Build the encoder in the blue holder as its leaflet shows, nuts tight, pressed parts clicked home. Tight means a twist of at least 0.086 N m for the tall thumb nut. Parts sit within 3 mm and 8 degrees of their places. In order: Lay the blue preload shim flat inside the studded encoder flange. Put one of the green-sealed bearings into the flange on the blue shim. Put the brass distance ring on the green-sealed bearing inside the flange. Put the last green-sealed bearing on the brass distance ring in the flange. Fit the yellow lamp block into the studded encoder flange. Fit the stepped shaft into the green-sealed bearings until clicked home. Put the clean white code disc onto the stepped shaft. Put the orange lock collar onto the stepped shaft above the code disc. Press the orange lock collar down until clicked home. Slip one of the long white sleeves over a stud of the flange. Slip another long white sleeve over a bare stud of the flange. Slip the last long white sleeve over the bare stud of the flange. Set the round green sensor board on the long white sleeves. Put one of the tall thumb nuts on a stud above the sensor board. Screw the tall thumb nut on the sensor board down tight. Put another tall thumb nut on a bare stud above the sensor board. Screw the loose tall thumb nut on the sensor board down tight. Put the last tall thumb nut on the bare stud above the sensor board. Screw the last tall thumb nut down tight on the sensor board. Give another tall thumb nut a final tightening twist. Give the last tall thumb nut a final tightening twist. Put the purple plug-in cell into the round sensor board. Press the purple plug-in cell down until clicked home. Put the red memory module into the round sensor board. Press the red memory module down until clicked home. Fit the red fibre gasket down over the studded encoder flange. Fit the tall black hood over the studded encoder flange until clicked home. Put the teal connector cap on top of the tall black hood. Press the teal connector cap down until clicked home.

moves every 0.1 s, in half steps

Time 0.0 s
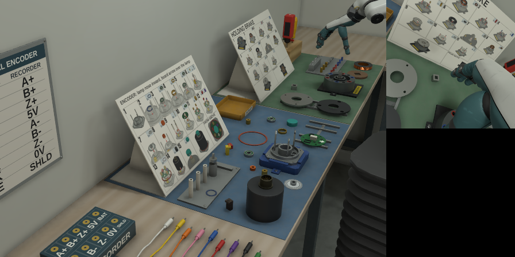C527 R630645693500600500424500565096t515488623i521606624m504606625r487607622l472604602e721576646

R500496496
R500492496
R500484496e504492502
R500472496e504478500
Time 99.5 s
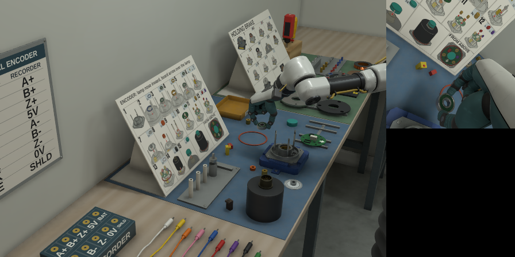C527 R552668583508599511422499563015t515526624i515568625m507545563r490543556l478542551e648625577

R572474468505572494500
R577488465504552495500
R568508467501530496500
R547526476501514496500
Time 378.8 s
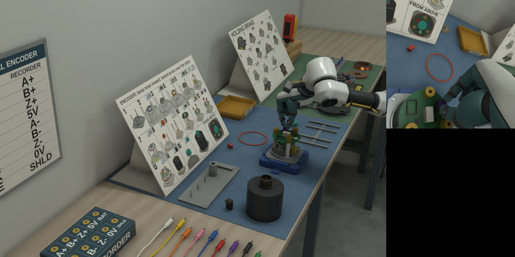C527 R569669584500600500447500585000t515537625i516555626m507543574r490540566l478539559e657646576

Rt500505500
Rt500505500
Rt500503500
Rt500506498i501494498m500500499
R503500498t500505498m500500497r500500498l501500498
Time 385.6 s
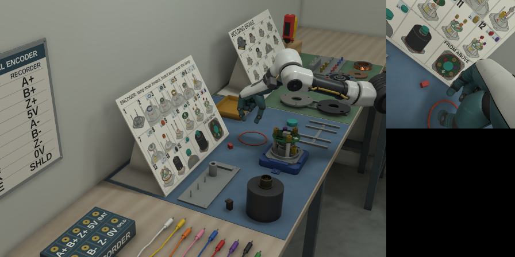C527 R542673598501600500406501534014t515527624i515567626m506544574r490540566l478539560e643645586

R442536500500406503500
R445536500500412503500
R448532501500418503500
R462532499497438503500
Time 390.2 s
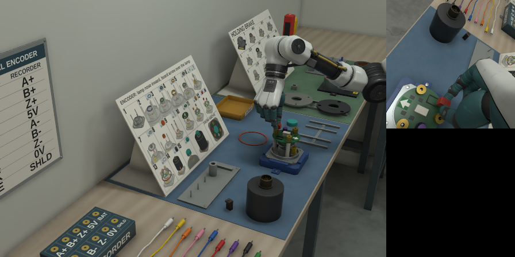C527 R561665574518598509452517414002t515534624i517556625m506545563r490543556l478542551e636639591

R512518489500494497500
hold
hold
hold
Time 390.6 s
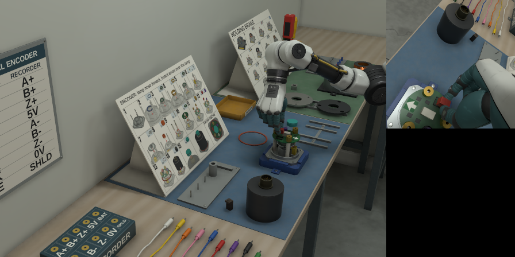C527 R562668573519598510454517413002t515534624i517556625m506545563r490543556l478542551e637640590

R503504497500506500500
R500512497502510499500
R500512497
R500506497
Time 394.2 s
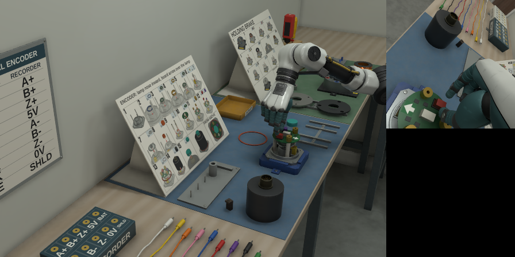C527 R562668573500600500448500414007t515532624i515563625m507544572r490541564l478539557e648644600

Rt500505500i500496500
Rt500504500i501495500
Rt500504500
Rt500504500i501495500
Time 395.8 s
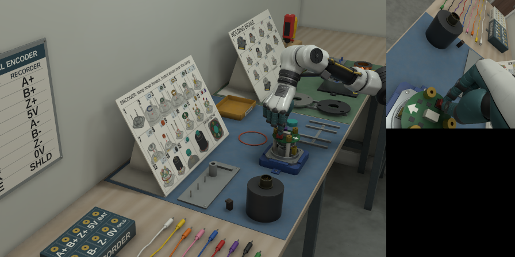C527 R563670573499600500448499414000t514542624i516551626m507544567r490541560l479540555e649644600

R500538500m500500497l500501498
R503538500
R501532502m500501498r499501498l500501498
R501522502
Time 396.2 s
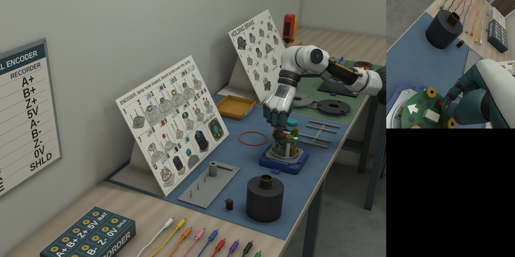C527 R563670572498600500448499414000t515542624i517551625m507544564r490541558l478541552e649645600

R501510502
R503502500r500502499
R503490500
R503480500
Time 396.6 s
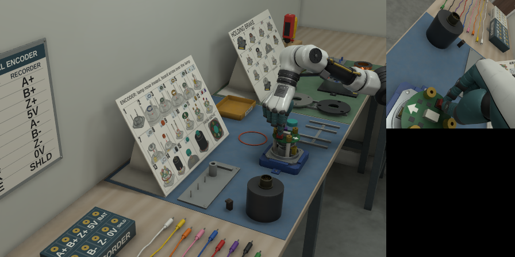C527 R563670573500600500448500414000t515542624i517552625m507545563r490542556l478542551e649644600

R502470499t502514495
R502466496
R502468496t502515495
R503474497
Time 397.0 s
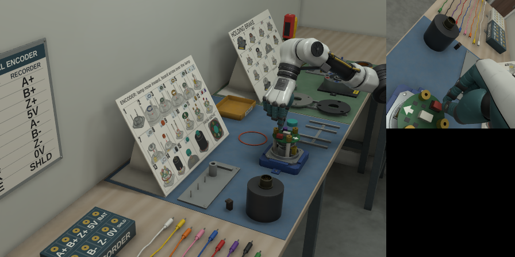C527 R563665573500600500448500414000t514542624i517552625m507545563r490543556l478542551e647643601

R502482499
R502490499
hold
Rt501506498i501494498m500501498r500501498l500501499
Rt501503498i501497499m500500501r500500501l500499500
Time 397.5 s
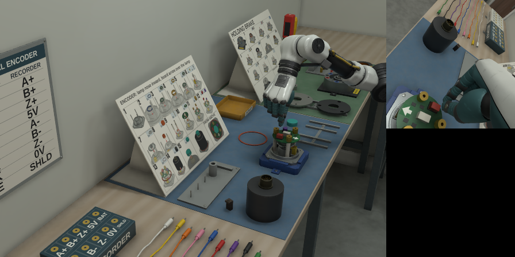C527 R563662573500600500448500414000t514542624i517552626m507545562r490543555l478542551e647643602

Rt501503498m500499503r500499502l501499502
Rt501503498i501497499m500499504r500498504l501498503
Rm500499503l501499503
Rm500500502r500499502
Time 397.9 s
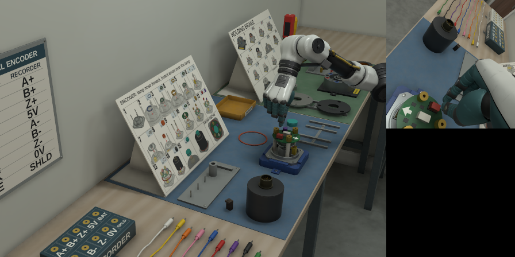C527 R563662573500600500448500414000t515541624i517553626m507544566r490542559l479541553e647643602

Rm500500502
Rr500500501l500500501
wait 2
Rt500502499i500500499
Rt500490502i499514503m500500501r500500501
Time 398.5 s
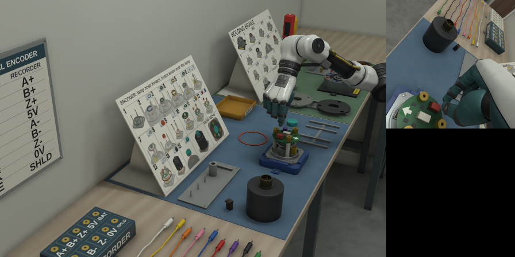C527 R563662573500600500448500414000t515541624i517554626m507544568r490542560l478540555e647643602

Rt499470503i498529503m500500503r500500502l501500501
Rt500457502i498547499m500500505l500500502
Rt501457497i500535496m500500505r500500502
Rr500500502l500500502
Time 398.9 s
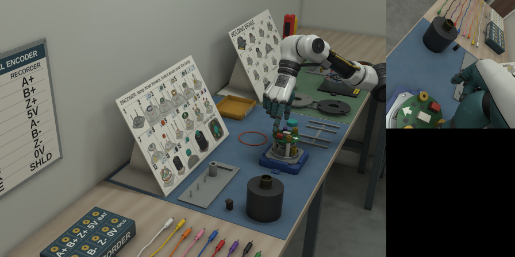C527 R563662573500600500448500414060t515496625i515597626m507544573r490542563l478540557e647643602

Rt500486496i500512496r500500502
Rt500495499r500500502l500500502
hold
Ri500505498r500499501l500499501
Rr500499501
hold
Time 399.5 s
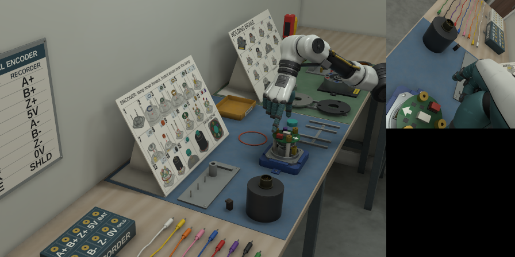C527 R563662573500600500448500414071t515487623i515602625m507544574r490541565l478539559e647643602

Rt500511501i500495500l501500501
R502494499t500517500i500489500l501500501
R502490499t500515499
R501490502t500511493i500495498
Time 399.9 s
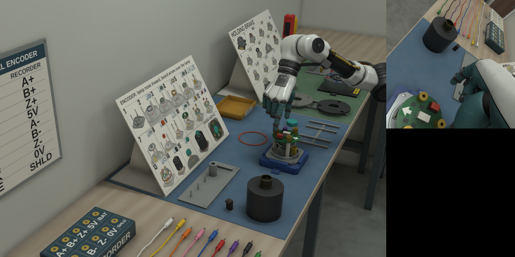C527 R563661573500600500448500414050t515503623i515590626m507544574r490540566l479539560e646642602

R501494504t501512486i500492488
R499498508t501510485i501488482
R499502511t501511489i501490484
R499506514500502500500t501512495i501491492
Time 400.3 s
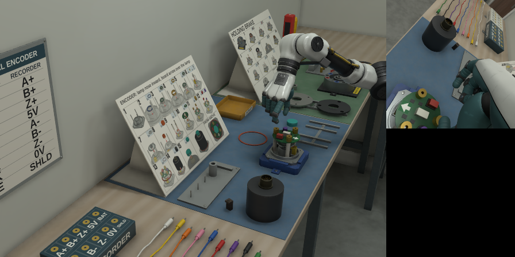C527 R563661575500600500448500414030t516516608i516578609m507544574r490540566l479539560e646642604

R502508517t501510499i501490499
R500510521500502500500t501510499i501488500
R498512525i500495500
R497516530501502502500t500504500i500495500
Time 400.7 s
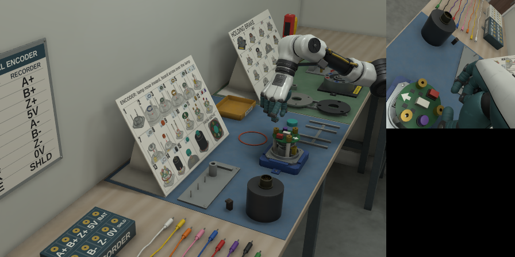C527 R562664579500600500447500415011t517529606i517566608m507544574r490540566l479539560e648640607

R496518535501504502500t500498500i500499500
R496518538t499498499i501493498m500500499r500500499l500500499
R496520544500504500500t500499500i500498500m500500501r500500501l500499500
R495522546t500504498i501495498m499500500r500500499l500500499
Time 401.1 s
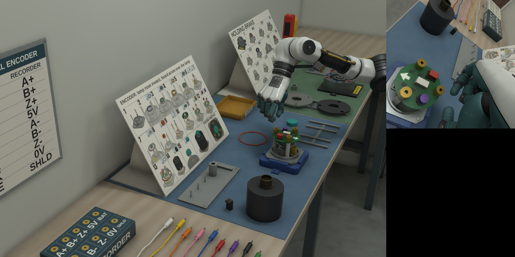C527 R561669588500600500445500416010t517528606i518562607m507544573r490540565l479539559e649638613

R495524549500504500500t501514495i502489495m500500497r500500498l500500498
R494524548t500503499i500498499m499500500r499500500l501500500
R494526548500504500500t500498502i499505502m500500501r500500501l500500501
R494524548501504502500r500500502
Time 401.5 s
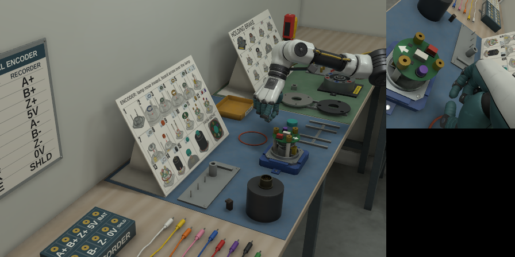C527 R559675598500600500443500418002t517534604i519558606m506544573r490540565l479539559e649635617

R494524548501504502500
R495524546500504500500
R494522548500504500500
R494522545
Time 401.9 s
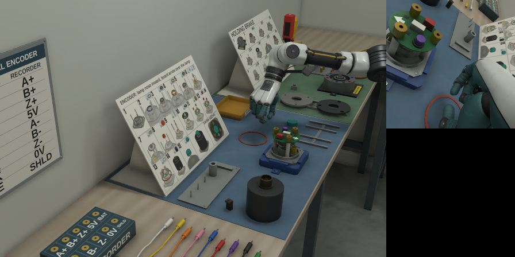C527 R558680609500600500441500419007t517531606i518563607m506544574r490540566l478539560e649633620

R494520542501504502500
R496518538
R498516534
R498512528500502500500
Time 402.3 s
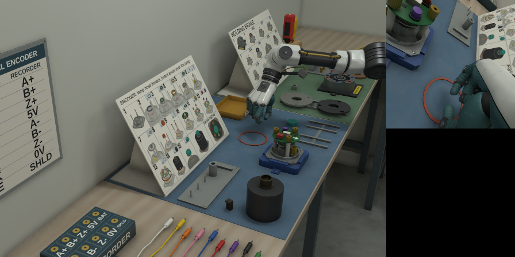C527 R556685616500600500439500421007t517531606i518563607m506544574r490540566l478539560e646631620

R500512524
R499512520
R499512514501502502500
R499512508
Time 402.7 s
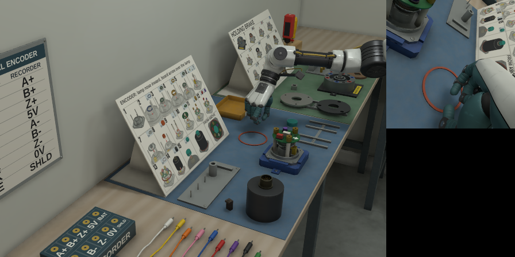C527 R555688622500600500438500421007t517531606i518563607m506544574r490540566l478539560e644630620

R501512504
R501510502500500500500
R503508500
hold
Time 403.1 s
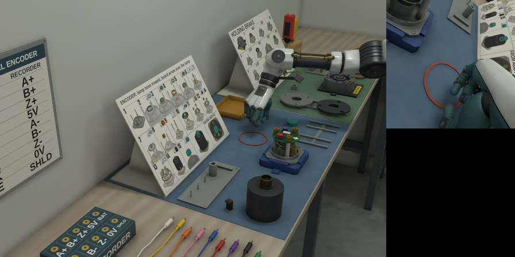C527 R555691623500600500438500422007t517531606i518563607m506544574r490540566l478539560e643630618

hold
R503496497
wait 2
R503510497
R503524497
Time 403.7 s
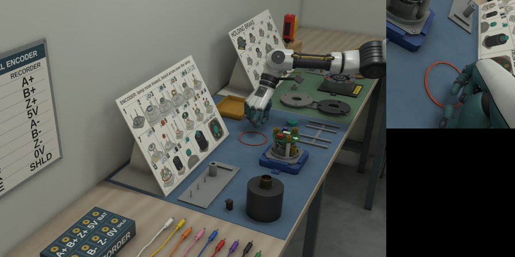C527 R555692623500600500438500422007t517531606i518563607m506544574r490540566l478539560e642630618

R503532497
R502528499
R502520499
R503512497
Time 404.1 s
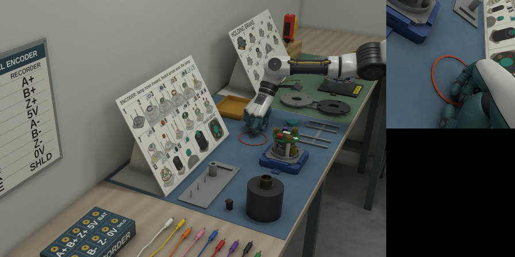C527 R555699623500600500438500422007t517531606i518563607m506544574r490540566l478539560e639630615

R503504497
hold
Ri500500501
Rt500499500
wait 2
R504502499
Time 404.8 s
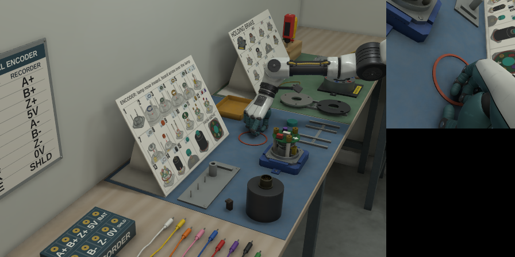C527 R555700623500600500438500422008t517531606i518563607m506544574r490540566l478539560e639630614

Ri499501501
R504502499502500499500
hold
hold
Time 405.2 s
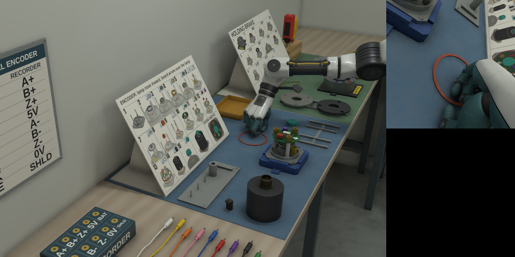C527 R555700623500600500438500422008t517530606i518562607m506544574r490540566l478539560e638630614

R504498499t500505500i500496501
R506494500
R506494500i500495500
Rt500502500i501495500
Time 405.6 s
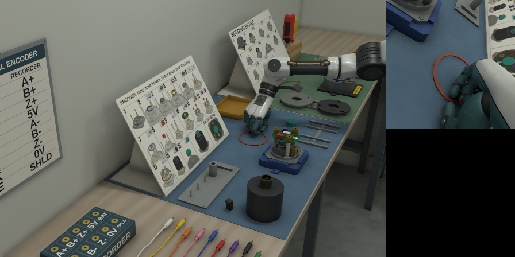C527 R556700623500600500438500422001t517535606i518559608m506544574r490540566l478539560e639630615

Ri501495500
Rt500501500i501495500
Rt500497500i500495499
Rt500500499i500498499
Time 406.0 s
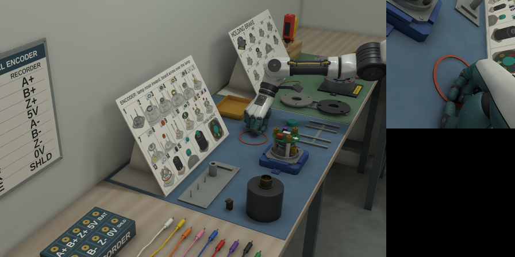C527 R556700623500600500438500422000t517535606i519553608m506544574r490540566l478539560e639630615

Rt501503498i501497498m500500498r500500497l501500498
R503494497m500500497l501500497
R503484497t500504501i500498501m500500501r500500501l501500500
R504472499t500501500i500499500m500500502r500500502l500500501
